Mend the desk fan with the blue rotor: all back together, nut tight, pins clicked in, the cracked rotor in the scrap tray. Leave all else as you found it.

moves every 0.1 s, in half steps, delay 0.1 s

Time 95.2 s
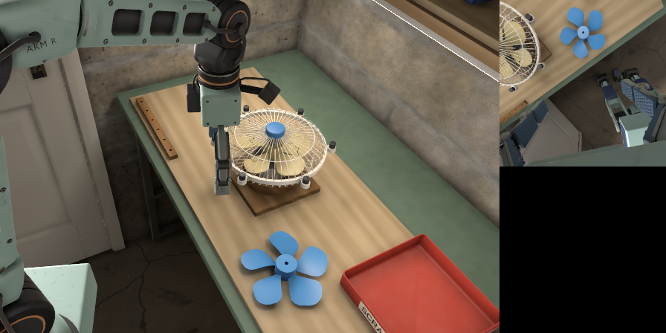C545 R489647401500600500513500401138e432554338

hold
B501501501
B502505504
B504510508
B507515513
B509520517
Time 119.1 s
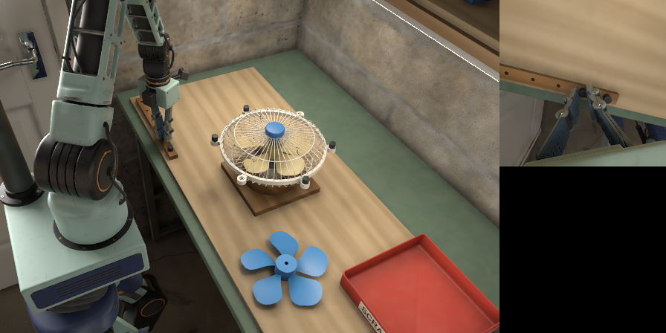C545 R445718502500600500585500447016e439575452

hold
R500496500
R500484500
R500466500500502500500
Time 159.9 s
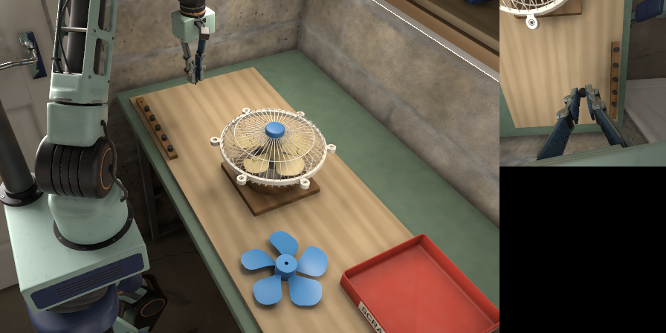C545 R465679522500600500423500436014e434572449

R408522549502484500500
R410526549502484500500
R412532547502484502500
R414542545500486502500
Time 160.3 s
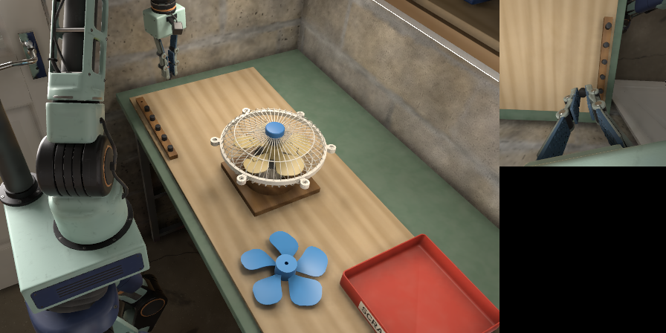C545 R445684533500600500431500427014e427577455

R424554541500486500500
R430564539502484500500
R446576531502486500500
R460582520502486500500
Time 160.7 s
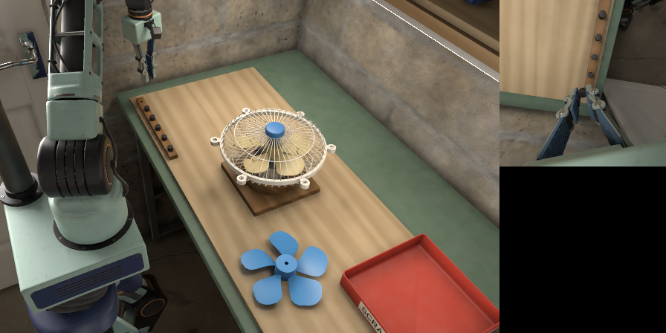C545 R430693541500600499439500421014e421587464

R478570512502490502500
R492546504502494502500
R500520500
hold
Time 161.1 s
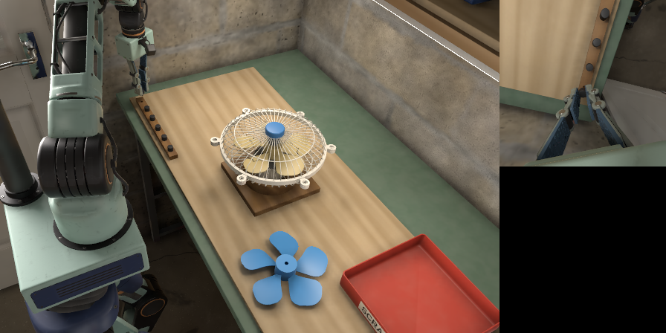C545 R423710546500600500446500416014e419596469

R500500500
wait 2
R498502500
R496506502
R494508502
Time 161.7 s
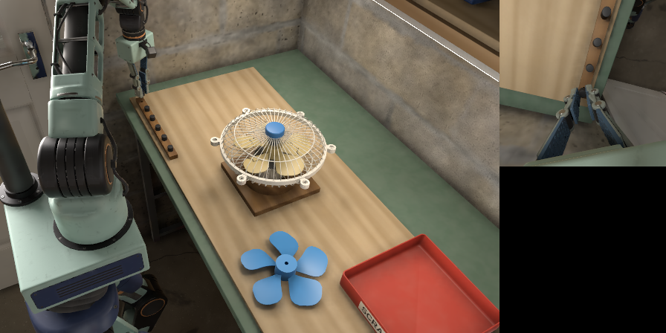C545 R423711546500600500447500415014e419596470

R494508502
R496510500
R498512500
R500512500
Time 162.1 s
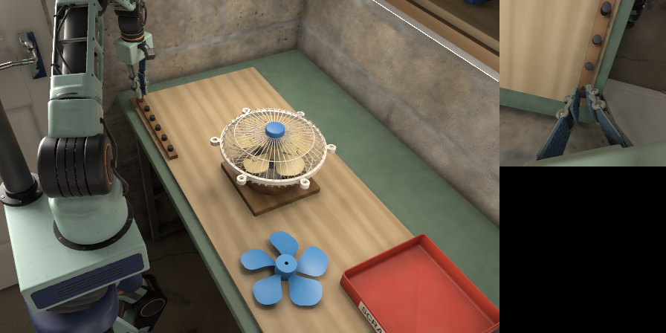C545 R422712546500600500447500415014e418597470

R500512500
R500512500
R500512500
R500510500
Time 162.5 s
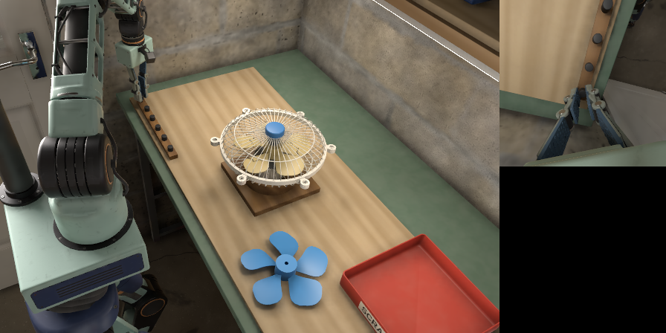C545 R421715546500600500447500415014e418599471

R500510500
R500512500
R500512500
hold
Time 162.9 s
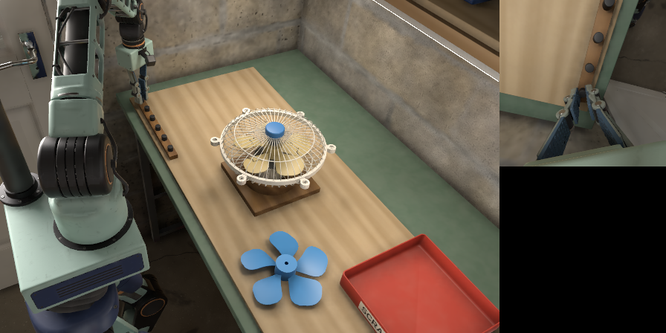C545 R421718546500600500447500415014e418600472

hold
R500504500
R500500500500500500516
hold
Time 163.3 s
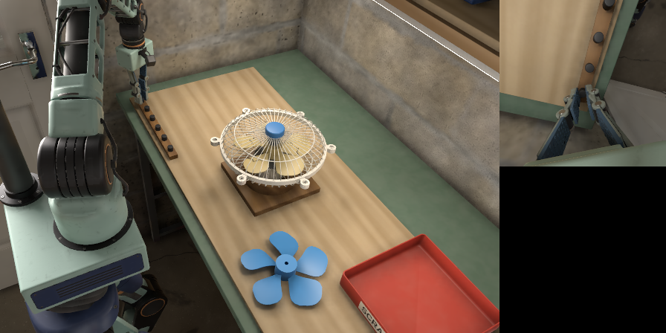C545 R421718546500600500447500415014e418600472

hold
hold
R500496500
R502482500
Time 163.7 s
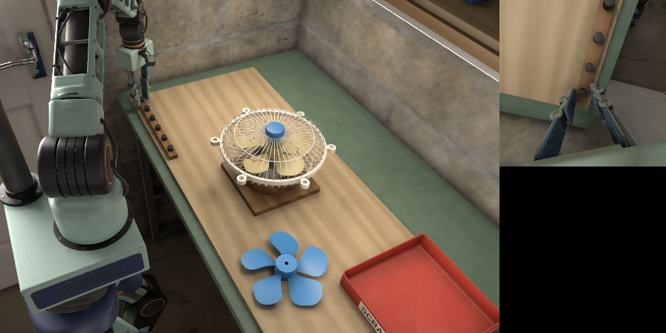C545 R421718546500600500447500415030e418600472

R502462498500500500536
R508432492500504500500
R518410486500508500500
R532404478498510500500
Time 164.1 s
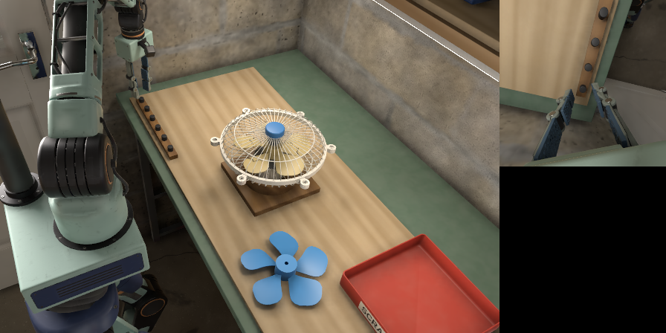C545 R423707545500600501445501416045e419595469

R546410468498512500500
R556420457500512500500
R564430449500512500500
R573440445498512498500
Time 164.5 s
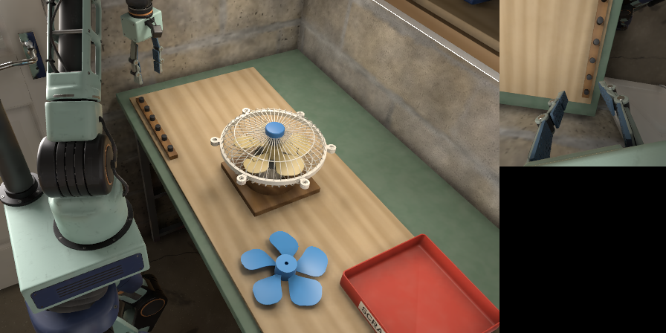C545 R433688537500600501438501421066e422582459

R575452443498510500500
R579460441498510500500
R583464437498512500500
R583470435498512500500
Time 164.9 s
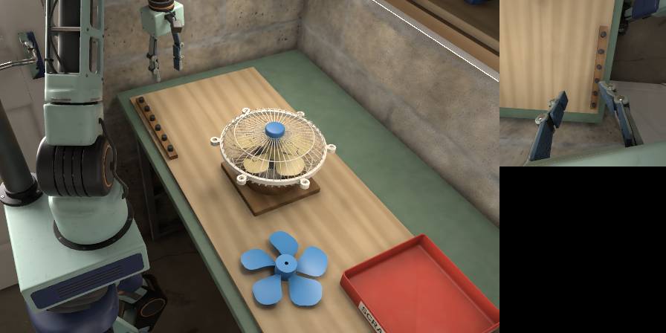C545 R449678524500600501432501427066e428571448

R583474435498512500500
R585478435498512498500
R585482437498512498500
R587486435498510500500
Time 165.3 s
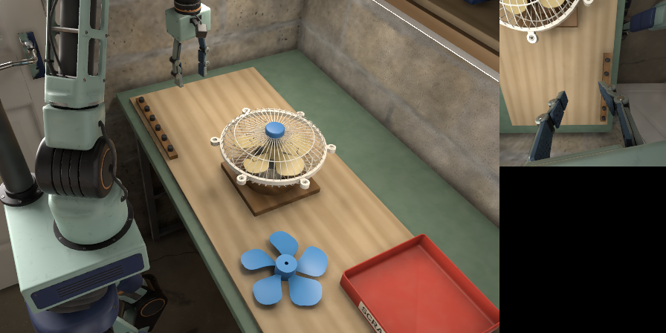C545 R467672510500600501425500433066e433565438

R585490435500510500500
R587492435500512500500
R585492435498512500500
R587494435498512500500e518496486
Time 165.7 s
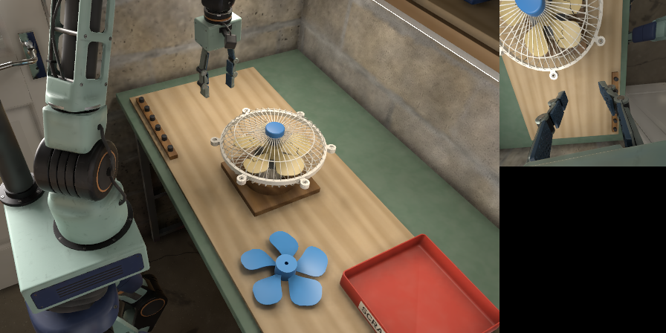C545 R486670495500600501420500440066e439562431

R585496435500512498500
R587498433500512498500
R585500435498510500500
R585502437498510500500
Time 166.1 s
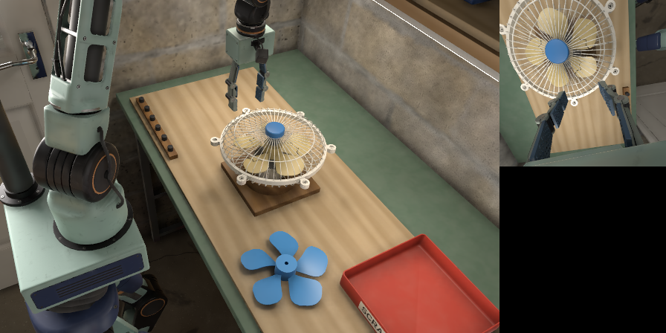C545 R504669480500600501415500447066e443561428

R579506441500510498500
R562508453500508498500
R540510470
R518508488498502500500
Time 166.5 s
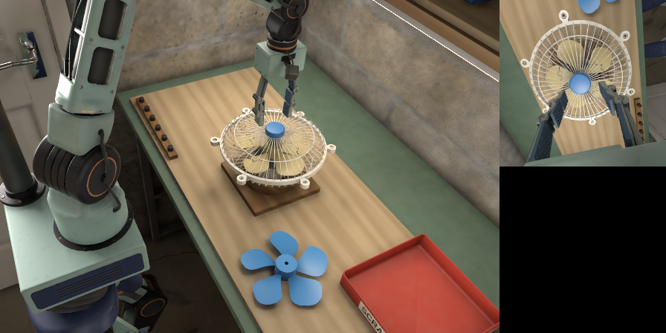C545 R519670469500600501412500452066e450562428

hold
hold
hold
R498514500
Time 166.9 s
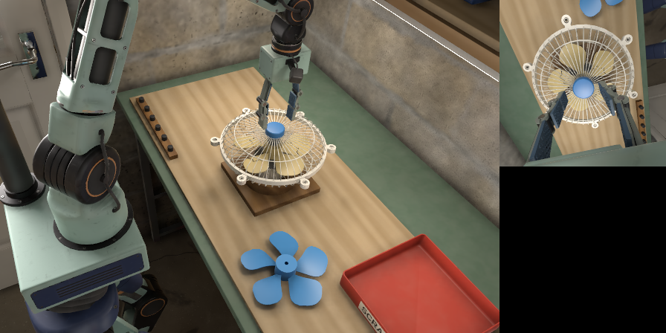C545 R521671468500600500412500453066e452563428

R496526502
R496534502
R498532502
R500520500
